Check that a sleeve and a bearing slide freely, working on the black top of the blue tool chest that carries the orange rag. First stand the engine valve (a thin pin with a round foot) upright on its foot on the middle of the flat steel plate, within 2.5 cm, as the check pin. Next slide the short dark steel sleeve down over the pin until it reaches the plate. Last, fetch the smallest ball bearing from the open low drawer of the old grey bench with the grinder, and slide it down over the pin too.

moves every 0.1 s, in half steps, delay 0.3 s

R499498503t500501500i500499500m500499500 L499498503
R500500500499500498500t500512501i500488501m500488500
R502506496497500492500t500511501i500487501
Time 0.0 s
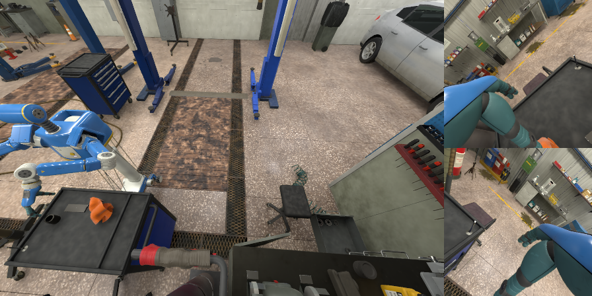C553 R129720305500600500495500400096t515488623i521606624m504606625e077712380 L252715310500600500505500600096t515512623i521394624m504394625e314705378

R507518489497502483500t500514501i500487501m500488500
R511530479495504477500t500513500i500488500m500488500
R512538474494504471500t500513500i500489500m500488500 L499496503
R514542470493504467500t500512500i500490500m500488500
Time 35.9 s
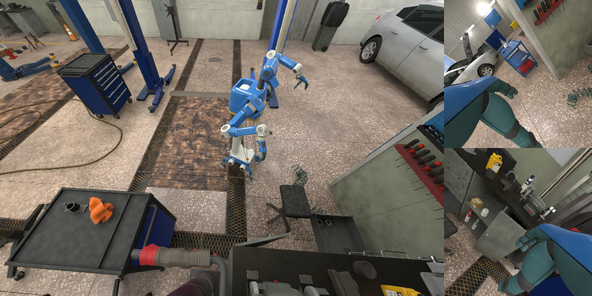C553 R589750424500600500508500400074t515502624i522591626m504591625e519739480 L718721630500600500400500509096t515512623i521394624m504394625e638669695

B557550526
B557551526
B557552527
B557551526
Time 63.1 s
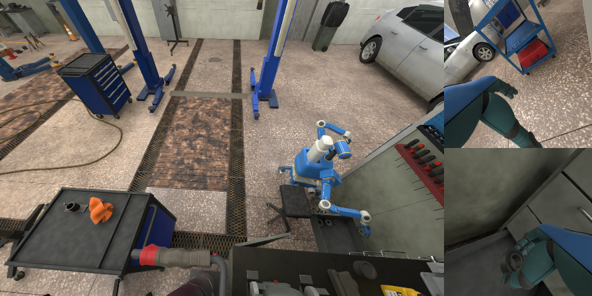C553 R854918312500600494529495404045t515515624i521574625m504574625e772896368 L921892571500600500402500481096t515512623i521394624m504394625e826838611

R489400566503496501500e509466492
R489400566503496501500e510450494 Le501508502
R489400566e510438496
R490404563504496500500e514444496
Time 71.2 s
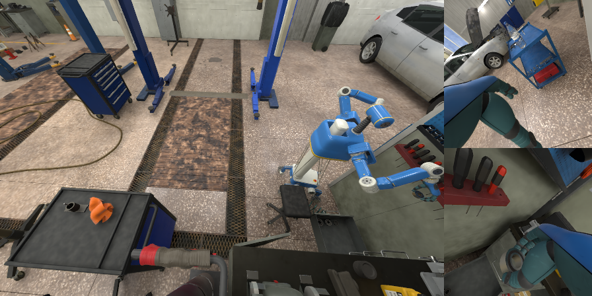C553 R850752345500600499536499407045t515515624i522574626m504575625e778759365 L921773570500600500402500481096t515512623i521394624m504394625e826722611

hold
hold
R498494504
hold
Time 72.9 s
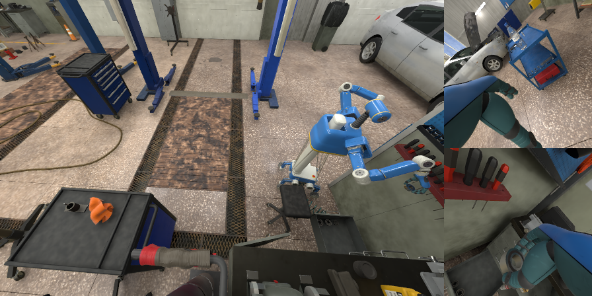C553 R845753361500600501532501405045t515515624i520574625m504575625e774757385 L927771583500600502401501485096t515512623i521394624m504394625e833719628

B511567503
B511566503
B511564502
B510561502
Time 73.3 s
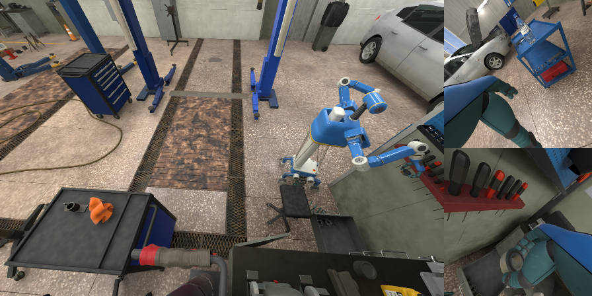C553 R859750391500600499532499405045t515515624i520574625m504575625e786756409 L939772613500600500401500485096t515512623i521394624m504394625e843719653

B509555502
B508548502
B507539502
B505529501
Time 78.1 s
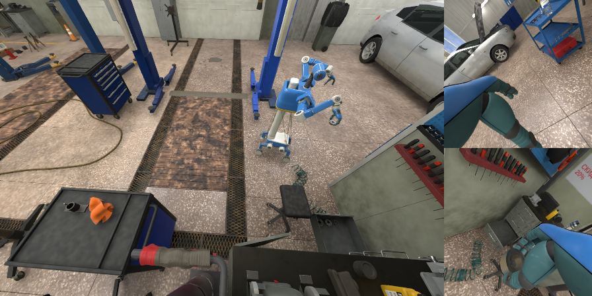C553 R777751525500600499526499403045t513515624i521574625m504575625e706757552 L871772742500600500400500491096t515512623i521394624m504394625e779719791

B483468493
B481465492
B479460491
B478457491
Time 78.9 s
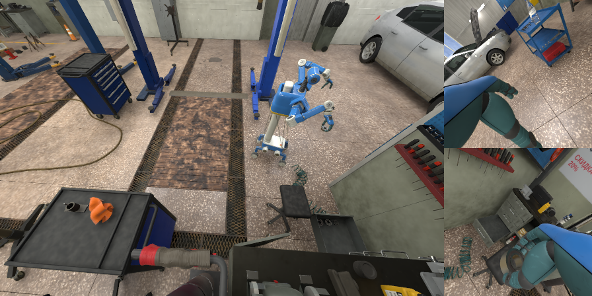C553 R748751503500600499522499402045t514515624i521574625m504575625e679757533 L851772716500600500400500495096t515512623i521394624m504394625e762719769

B469442488
B469440487
B468439487
B467437486
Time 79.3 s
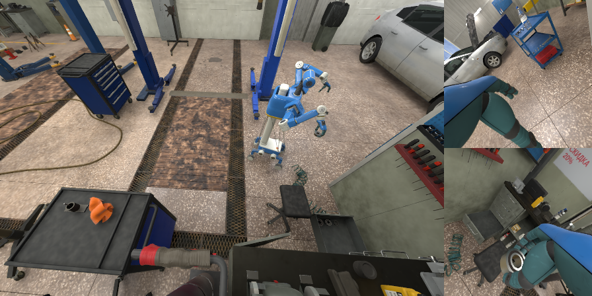C553 R721751484500600499518499402045t514515624i521574625m504575625e657757518 L833772692500600500400500499096t515512623i521394624m504394625e748719752

B466436486
B465434486
B465433486
B464432485
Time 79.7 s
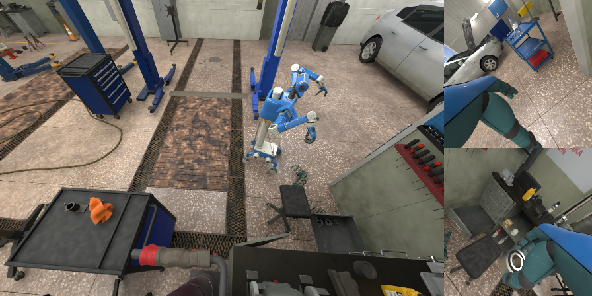C553 R692751464500600499514499401045t514515624i521574625m504575625e629757502 L811772668500600500400500503096t515512623i521394624m504394625e729719731

Rt503525495 B464432485
B464431485
B465432485
B464432485
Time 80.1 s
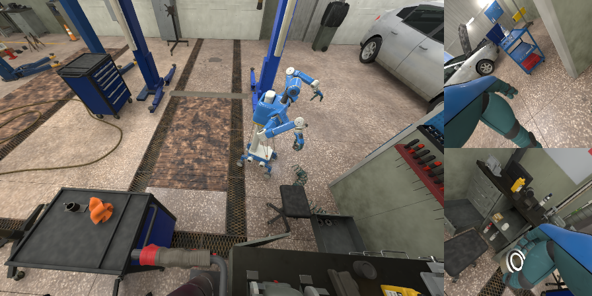C553 R659751444500600499510499401045t514515624i521574625m504575625e599757485 L787772643500600500400500507096t515512623i521394624m504394625e709719710

B464433486
B465434486
B467437486
B467437486
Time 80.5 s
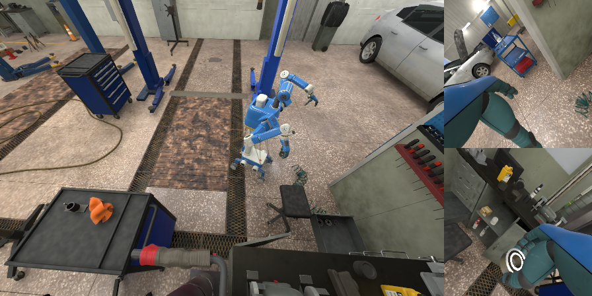C553 R625751425500600500506500400045t514515624i521574625m504575625e566757469 L762772618500600500401500512096t515512623i521394624m504394625e686719689

B468439487
B469441487
B470444488
B472446488
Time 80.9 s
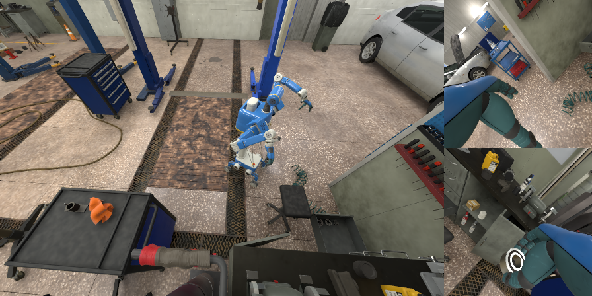C553 R592751409500600500502500400045t514515624i521574625m504575625e535757455 L737772596500600500401500516096t515512623i521394624m504394625e664719670

B473448489
B475452490
B476455490
B479459491
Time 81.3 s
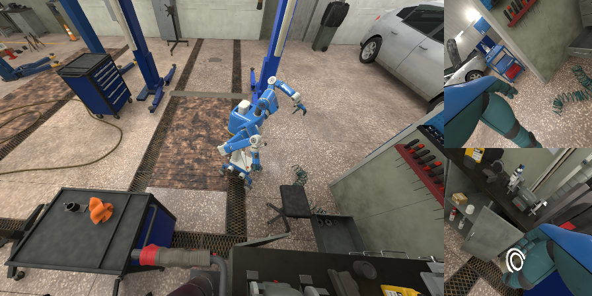C553 R563751396500600500498500400045t514515624i521574625m504575625e507757444 L714772578500600500402500519096t515512623i521394624m504394625e644719654

B481463492
B482466493
B484469493
B486473494
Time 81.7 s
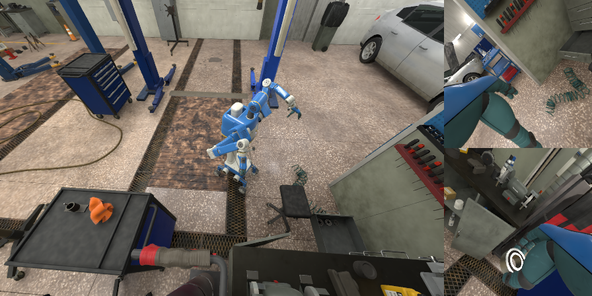C553 R540751387500600500495500400045t514515624i521574625m504575625e485757435 L696771564500600500402500522096t515512623i521394624m504394625e628719641

B489478495
B491482496
B493486497
B495491498
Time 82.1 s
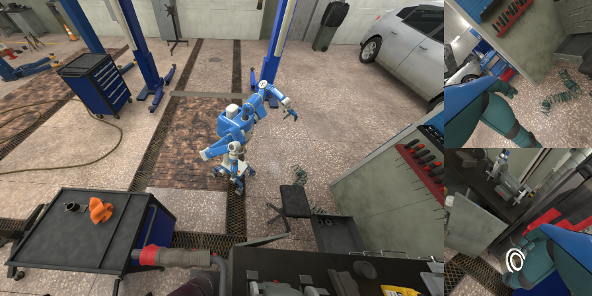C553 R525751381500600500493500400045t514515624i521574625m504575625e470757430 L684771556500600500403500524096t515512623i521394624m504394625e616719633

B497495499
hold
B498496499
B496492498
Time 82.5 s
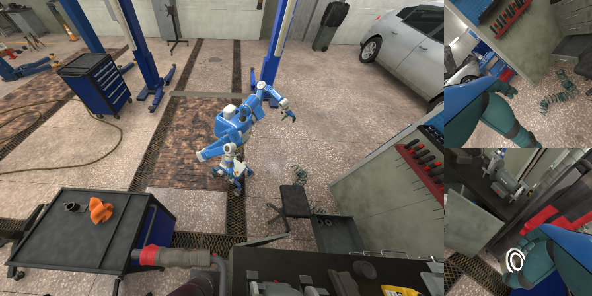C553 R518751378500600500492500400045t514515624i521574625m504575625e462757428 L679772552500600500403500525096t515512623i521394624m504394625e611719630

B493487497
B491482496
B489478495
B487474494
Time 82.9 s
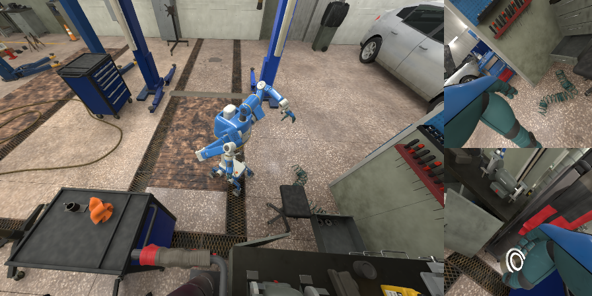C553 R517750378500600499492499400045t514515624i521574625m504575625e460757427 L678772551500600500403500525096t515512623i521394624m504394625e609719628

B484470493
B482466492
B480462491
B478459490
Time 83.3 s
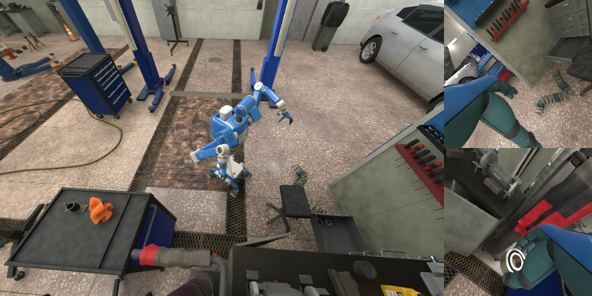C553 R503751374500600499490499400045t514515624i521574625m504575625e449757424 L668772544500600500404500527096t515512623i521394624m504394625e602719623

B476455490
B474452489
B473449488
B471446487
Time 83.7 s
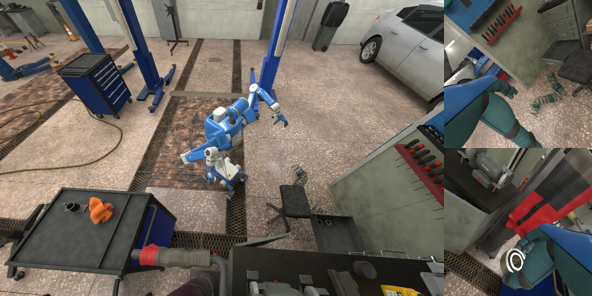C553 R482751367500600499488499401045t514515624i521574625m504575625e430757419 L651772533500600500404500529096t515512623i521394624m504394625e588719614

B470443487
B469441486
B468440486
B466437485
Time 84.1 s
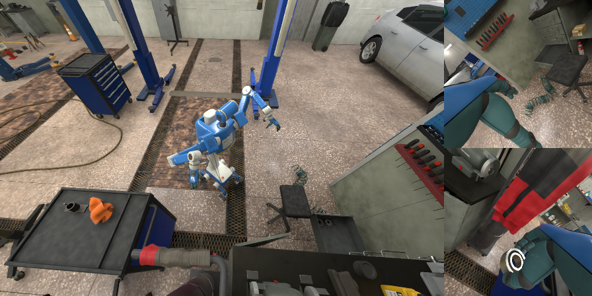C553 R453751359500600499484499401045t514515624i521574625m504575625e404757413 L628772518500600500405500533096t515512623i521394624m504394625e568719603

B465435485
B465434484
B464433484
B464433484
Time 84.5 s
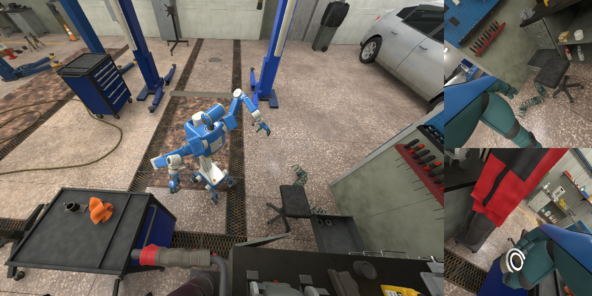C553 R419751351500600499480499402045t514515624i521574625m504575625e372757407 L600772503500600500407500537096t515512623i521394624m504394625e544719590

B464433484
B463432484
B464432484
B464433484
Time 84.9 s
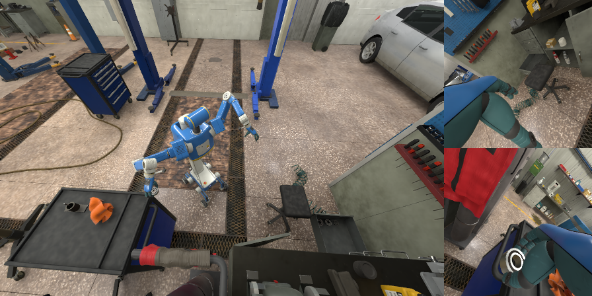C553 R380751343500600499475500403045t514515624i521574625m504575625e337757402 L569772486500600500409500541096t515512623i521394624m504394625e518719576

B465434484
B464434484
B466436485
B466438486
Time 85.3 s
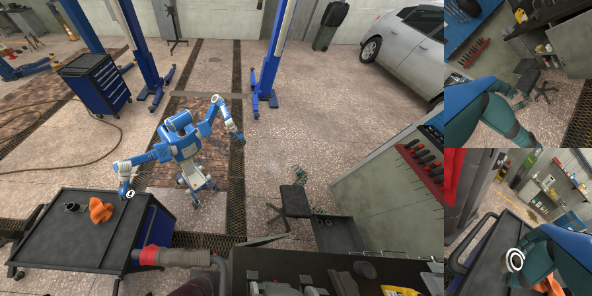C553 R341751338500600499471500404045t514515624i521574625m504575625e302757399 L536772472500600500411500545096t515512623i521394624m504394625e490719564

B468440486
B469442486
B470444487
B472447488
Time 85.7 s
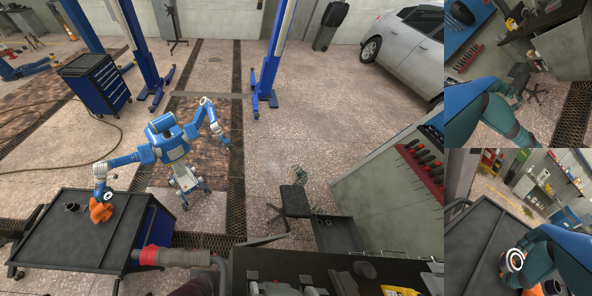C553 R304751335500600500467500406045t514515624i521574625m504575625e267757397 L505771460500600500413500549096t515512623i521394624m504394625e463719554

B474450488
B475453489
B477457490
B479460490
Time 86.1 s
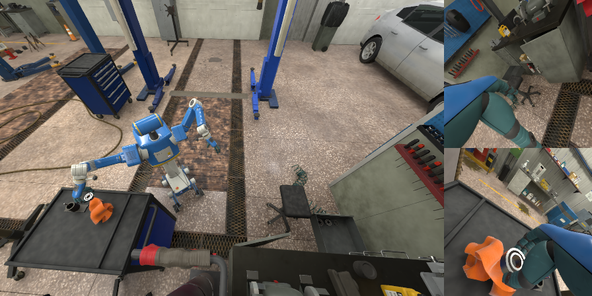C553 R273751333500600499463500407045t514515624i521574625m504575625e237757397 L478772450500600500415500552096t515512623i521394624m504394625e439719546

B481464491
B483468492
B485471493
B487475494
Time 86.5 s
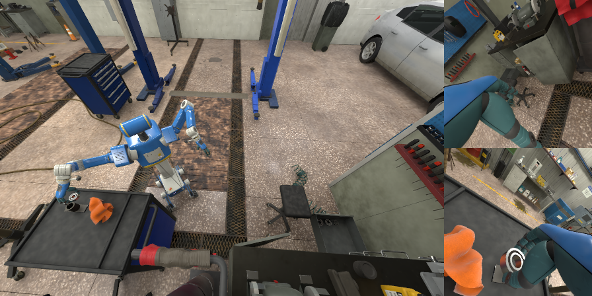C553 R248751333500600499460500408045t514515624i521574625m504575625e214757398 L457771444500600500417500555096t515512623i521394624m504394625e420719540

B489480496
B492484497
Rt504525495 B494488497
B497493498
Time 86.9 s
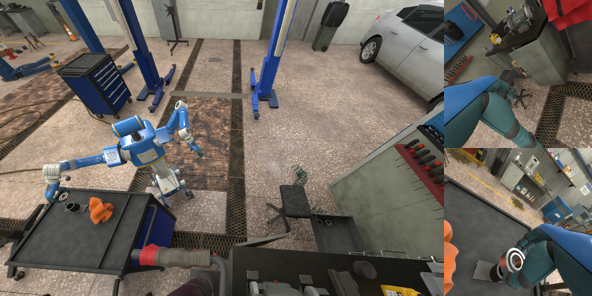C553 R232751333500600499458500409045t514515624i521574625m504575625e198757399 L443771440500600500418500557096t515512623i521394624m504394625e407719537

hold
hold
R504496502
R495506496499500503500t501525495
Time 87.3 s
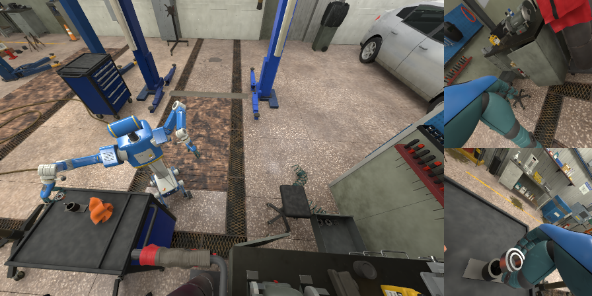C553 R226751333500600499458500409045t516515624i521574625m504574625e192757399 L438771438500600500418500557096t515512623i521394624m504394625e402719535

R484520489498500504500
R473540479498500504500
R468554475496500505500
R476552480
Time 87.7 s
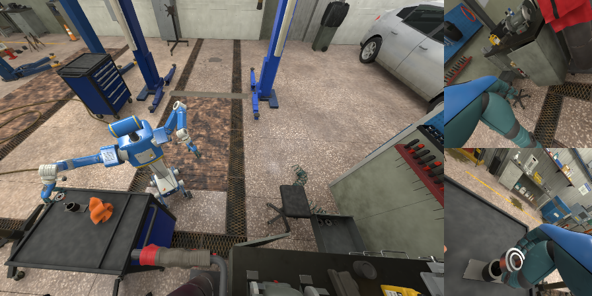C553 R227752332499600499458499409045t516515624i521574625m504574625e192757399 L439772439500600500418500557096t515512623i521394624m504394625e402719535

R486540490
R496518498
hold
hold
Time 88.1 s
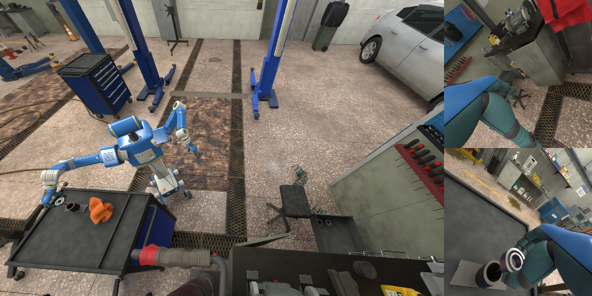C553 R221763327496600498458496409045t516515624i521574625m504574625e189762403 L439772438500600500418500557096t515512623i521394624m504394625e402719535

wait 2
R500496504t500525495
R501494506
hold
R500494504
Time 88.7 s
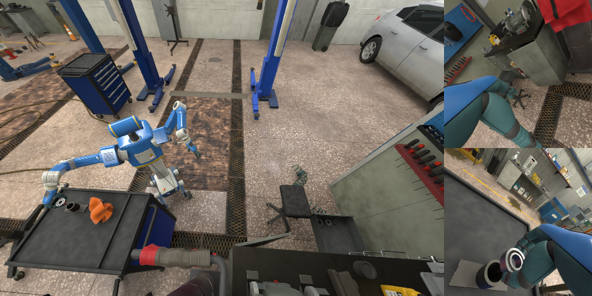C553 R221764327496600497458496409045t516515624i521574625m504574625e189763405 L439772439500600500418500557096t515512623i521394624m504394625e402719535

hold
hold
R502508503
R502524503
R502546503
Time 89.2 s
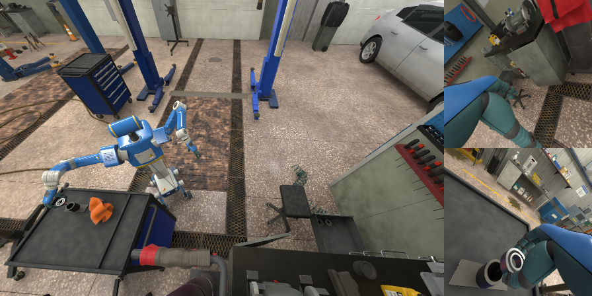C553 R221764327496600497458496409045t514515624i521574625m504574625e189763405 L439772439500600500418500557096t515512623i521394624m504394625e402719535

R501560502
R499556503
R499540503
R502526503
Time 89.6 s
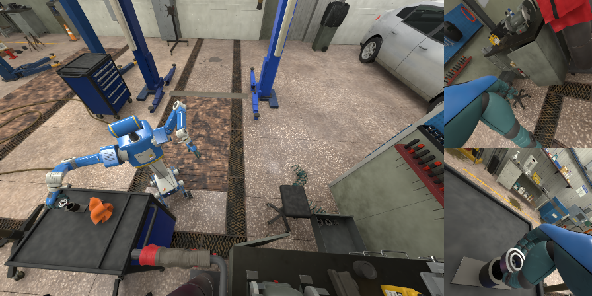C553 R221771327496600497458496409045t514515624i521574625m504574625e188766407 L439772439500600500418500557096t515512623i521394624m504394625e402719535

R502520503t501519497i499487497m501494498
R502512503t500506499i500496499m500498499
Rt500499500i500501500m500501500
Rt500497500i500503500m500503500
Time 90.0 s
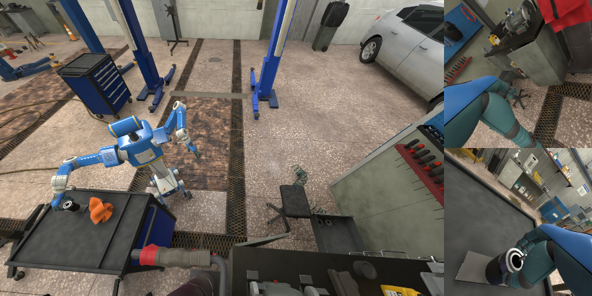C553 R221780327496600497458496409045t514515624i521574625m504574625e187769410 L439772439500600500418500557096t515512623i521394624m504394625e402719535

Rt500496500i500505500m500505500
Rt501490500i500514500m500514500
Rt501492500i500511500m500511500
Rt501496500i500507500m500507500
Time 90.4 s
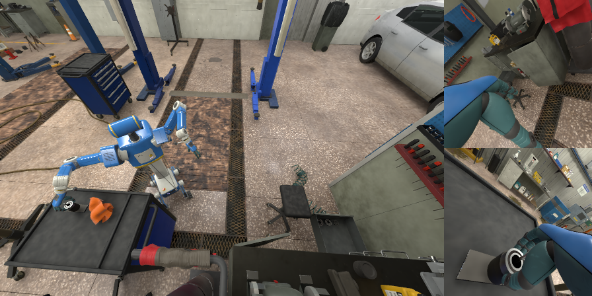C553 R221781327496600497458496409049t514512624i521576625m504576625e187770411 L439772439500600500418500557096t515512623i521394624m504394625e402719535

hold
Rt500502500
Rt500501500
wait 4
R498498501
hold
hold
hold
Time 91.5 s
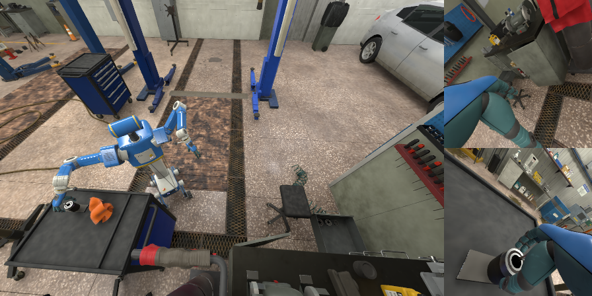C553 R221781328496600497458496409067t515506624i521588625m504588625e187770411 L439772439500600500418500557096t515512623i521394624m504394625e402719535

R501484502
R501466502
R501438502
R502418503
R506402513
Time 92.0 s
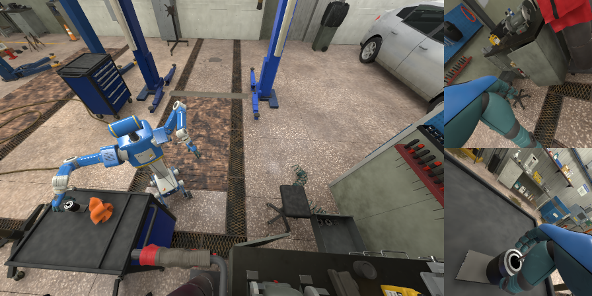C553 R221780327496600497458496409067t515506624i521588625m504588625e187770411 L439772439500600500418500557096t515512623i521394624m504394625e402719535

R513402528e509462473
R525426555e506472487
R537454581e498482508
R541474592e490480532
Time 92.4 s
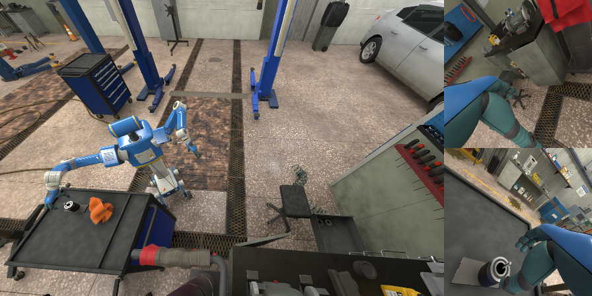C553 R222764329497600497458496409068t515506624i521588625m504588625e189765405 L439772439500600500418500557096t515512623i521394624m504394625e402719535

R538484587e490466544
R528488567e492468540
R520492547e495476529
R510496524
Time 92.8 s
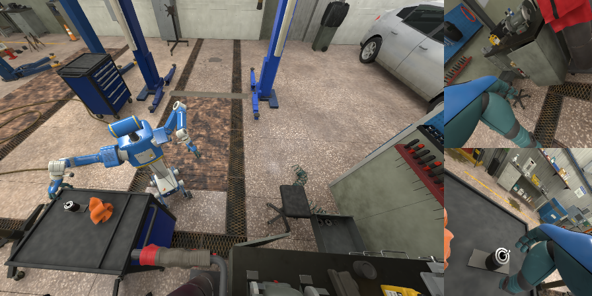C553 R229755343496600497458495409068t515506624i521588625m504588625e189760406 L439772439500600500418500557096t515512623i521394624m504394625e402719535

hold
hold
R500498500500500500500
hold
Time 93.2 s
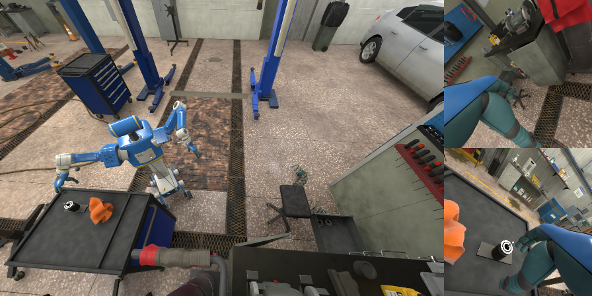C553 R232754351496600497458496409068t515506624i521588625m504588625e188755412 L439772439500600500418500557096t515512623i521394624m504394625e402719535

hold
hold
hold
hold
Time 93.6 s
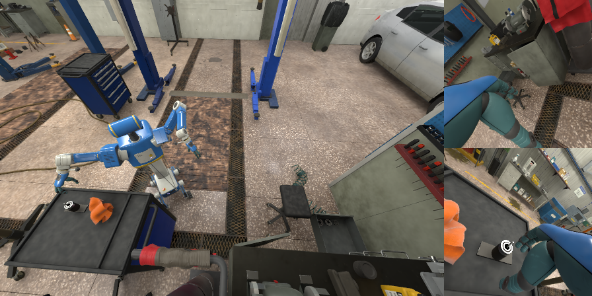C553 R232754351496600497458496409068t515506624i521588625m504588625e188755412 L439772439500600500418500557096t515512623i521394624m504394625e402719535

hold
hold
hold
hold
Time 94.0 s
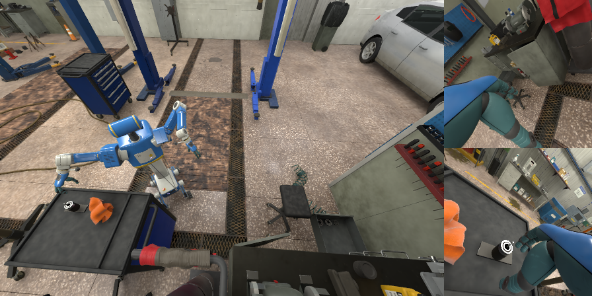C553 R232754351496600497458496409068t515506624i521588625m504588625e188755412 L439772439500600500418500557096t515512623i521394624m504394625e402719535

hold
hold
hold
hold
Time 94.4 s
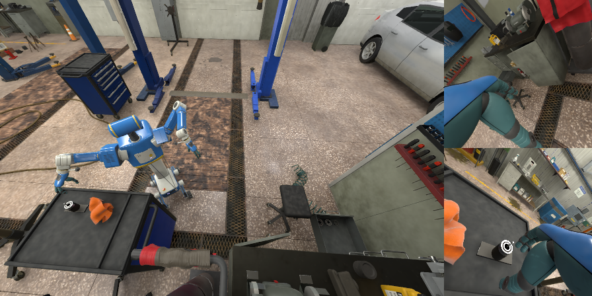C553 R232754351496600497458496409068t515506624i521588625m504588625e188755412 L439772439500600500418500557096t515512623i521394624m504394625e402719535

done
